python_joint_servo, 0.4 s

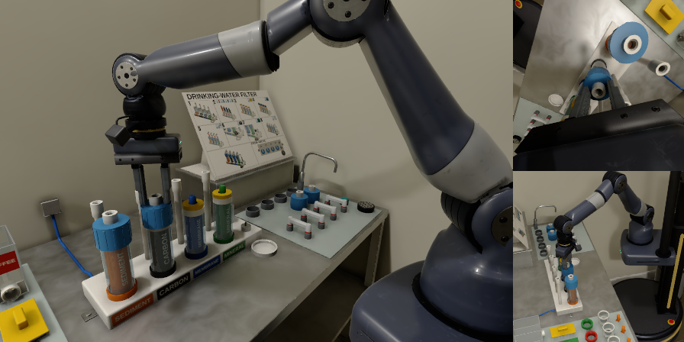R joints -46 46 55 0 80 -111, 451 411 201, -1 0 -100, 39 92 -1, 34. Torso joints 453. Base. Camera -82 498 418, 82 -49 -31, -51 -86 1
arm.servo_j([-0.808, 0.806, 0.952, 0.003, 1.389, -1.933])
arm.gripper.move(0.034)
torso.move(0.453)
base.move(0.000, 0.000, 0.000)

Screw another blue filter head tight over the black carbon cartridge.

arm.servo_j([-0.809, 0.805, 0.956, 0.001, 1.382, -1.824])
arm.gripper.move(0.000)
